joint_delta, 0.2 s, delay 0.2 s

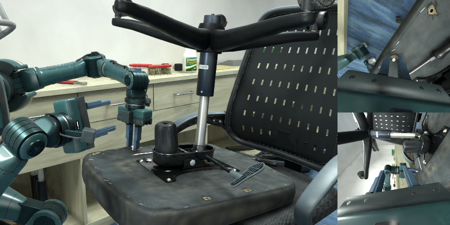R joints 24 27 -3 123 -96 58 53, 472 -111 813, 50 87 0, 19 -11 -98, 50. L joints 103 39 -104 93 105 -84 -70, 479 172 651, -8 -6 -100, 85 -53 -3, 21. Torso joints 62. Camera 667 -841 988, -7 97 -22, 100 7 -1

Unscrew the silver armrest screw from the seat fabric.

R501500500500499500501500 L476505535500481481013500
